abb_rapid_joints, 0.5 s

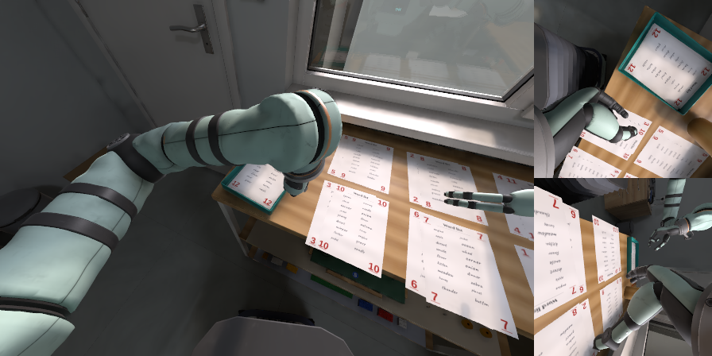R joints -6 75 37 118 134 -79 -63, 448 -382 129, 57 -1 -82, 0 100 -1, 81, tips 13 -19 98, 18 98 100, 3 98 100. L joints 93 30 -51 117 116 -130 -70, 477 -44 152, 70 -48 -53, 44 -30 85, 10, tips 12 -23 105, 13 -55 105, 6 -37 62. Torso joints 120. Base. Head 6 36. Camera 234 12 452, 59 8 -80, 10 -99 -3
T_ROB_R: MoveAbsJ [-5.9,75.2,37.3,118.0,134.5,-79.3,-62.6], vmax, fine, tool0;
T_ROB_R: g_MoveTo 80.6;
T_ROB_R: Set_thumb [12.6,-18.9,98.3];
T_ROB_R: Set_index [17.5,97.7,99.6];
T_ROB_R: Set_middle [3.3,98.1,100.1];
T_ROB_L: MoveAbsJ [93.4,29.5,-51.5,116.6,115.7,-129.5,-70.4], vmax, fine, tool0;
T_ROB_L: g_MoveTo 10.4;
T_ROB_L: Set_thumb [12.4,-23.1,104.8];
T_ROB_L: Set_index [13.0,-55.3,105.3];
T_ROB_L: Set_middle [5.6,-37.1,61.7];
Set_torso [120.4];
Set_base [0.0,0.0,0.0];
Set_head [6.1,36.0];

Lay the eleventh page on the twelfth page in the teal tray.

T_ROB_R: MoveAbsJ [-6.2,75.1,37.9,118.4,134.5,-79.4,-62.4], vmax, fine, tool0;
T_ROB_R: Set_thumb [13.0,-18.9,99.0];
T_ROB_R: Set_index [17.4,96.9,100.1];
T_ROB_L: MoveAbsJ [93.6,29.7,-51.6,117.0,115.9,-129.5,-69.9], vmax, fine, tool0;
T_ROB_L: Set_thumb [12.5,-23.3,104.8];
T_ROB_L: Set_index [12.6,-55.5,105.6];
T_ROB_L: Set_middle [5.5,-37.1,61.8];
Set_base [17.3,-134.4,-14.8];
